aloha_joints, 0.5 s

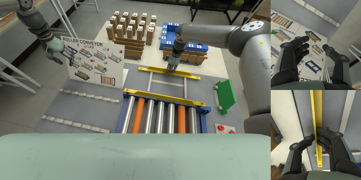R joints 92 22 -125 57 -61 19 -38, 662 -260 51, 0 -1 -100, -98 20 -1, 0, tips 0 -9 144, 23 8 146, 0 8 147, -23 8 146. L joints 123 48 -133 87 -74 21 45, 568 403 229, 0 1 -100, -18 98 1, 38, tips 0 29 145, 23 -27 147, 0 -27 147, -23 -27 146. Torso joints 749. Base. Head 0 60. Camera 123 1 678, 50 0 -87, 0 -100 0
[2.138, 0.843, -2.317, 1.525, -1.284, 0.370, 0.777, 0.30, 0.000, 0.029, 0.145, 0.023, -0.027, 0.147, 0.000, -0.027, 0.147, -0.023, -0.027, 0.146, 1.608, 0.377, -2.188, 0.998, -1.059, 0.333, -0.665, 0.00, 0.000, -0.009, 0.144, 0.023, 0.008, 0.146, 0.000, 0.008, 0.147, -0.023, 0.008, 0.146, 0.749, 0.000, 0.000, 0.000, 0.002, 1.047]

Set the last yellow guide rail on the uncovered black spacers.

[2.140, 0.846, -2.317, 1.529, -1.285, 0.368, 0.778, 0.31, 0.000, 0.028, 0.145, 0.023, -0.027, 0.147, 0.000, -0.027, 0.147, -0.023, -0.027, 0.146, 1.738, 0.424, -2.153, 1.099, -1.166, 0.352, -0.658, 0.00, 0.000, 0.012, 0.133, 0.023, -0.002, 0.142, 0.000, -0.004, 0.141, -0.023, -0.003, 0.142, 0.749, 0.000, 0.000, 0.000, 0.002, 1.047]
